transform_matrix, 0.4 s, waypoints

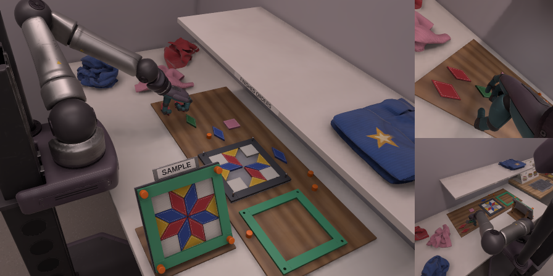R 438 200 51, 0 0 -100, 100 0 0, 24, tips 16 20 107, 17 74 108, 6 44 75, -10 40 66, -21 39 60. Base. Camera -6 -810 851, 38 67 -64, 89 -45 7
matrix: -0.003 1.000 0.003 0.438 1.000 0.003 0.004 0.200 0.004 0.003 -1.000 0.051; gripper: 0.024; thumb: 0.016 0.020 0.107; index: 0.017 0.074 0.108; middle: 0.006 0.044 0.075; ring: -0.010 0.040 0.066; little: -0.021 0.039 0.060
base: 0.000 0.000 0.000

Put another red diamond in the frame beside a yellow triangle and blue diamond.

matrix: -0.309 0.951 0.001 0.429 0.951 0.309 -0.001 0.277 -0.001 0.001 -1.000 0.040; index: 0.017 0.074 0.107; middle: 0.007 0.044 0.074; ring: -0.010 0.041 0.066; little: -0.021 0.039 0.059
base: -0.001 0.000 0.000
